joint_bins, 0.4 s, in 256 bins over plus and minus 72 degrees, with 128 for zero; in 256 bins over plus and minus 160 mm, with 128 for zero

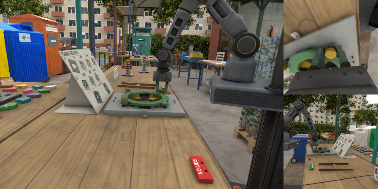R joints -4 35 123 0 22 88, 428 27 65, 0 0 -100, -99 -11 0, 37. Torso joints 589. Base. Camera 222 1007 302, 30 -92 -26, -95 -32 3

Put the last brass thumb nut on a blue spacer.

128 127 128 128 129 128 98 128 128 128 128
